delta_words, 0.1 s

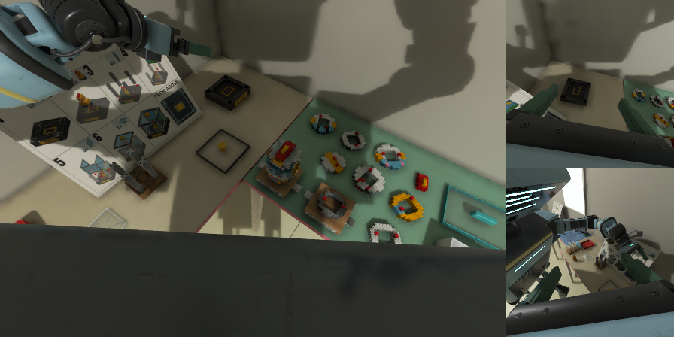R 109 13 281, -90 36 -26, -34 -19 92, 110. L -155 244 479, 47 54 70, 83 0 -56, 110. Base. Head 3 60. Camera 523, 0 87 50, 100 0 0

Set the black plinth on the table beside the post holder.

R right 0 L right 2 down 5 away 2 E501500
